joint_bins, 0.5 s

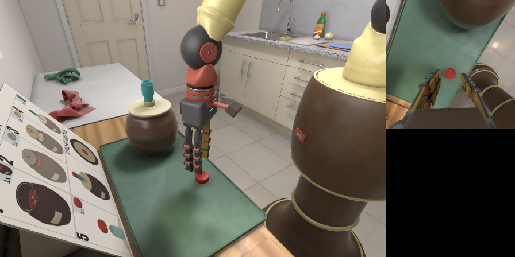R joints -17 23 37 91 -1 29 47, 554 156 74, 0 -1 -100, -50 -86 1, 55. Torso joints 243. Camera 583 590 431, -2 -85 -52, -100 3 -1

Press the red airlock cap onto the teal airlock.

125 129 129 129 128 125 131 106 128
